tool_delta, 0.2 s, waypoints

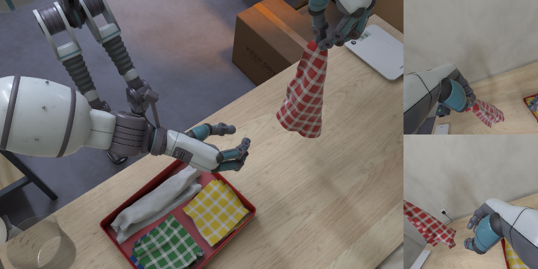R 77 703 398, 74 40 54, 58 1 -81, 26, tips 21 35 153, 30 81 155, 6 81 155. L 230 480 485, 0 100 -1, -79 1 62, 0, tips 19 -52 152, 28 -62 154, 6 -65 154. Base. Camera 1790, 0 87 50, 100 0 0

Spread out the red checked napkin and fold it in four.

R502501507500500500499t500500500 L500498500500500485500t506468485i501520490m501511494 B500500500
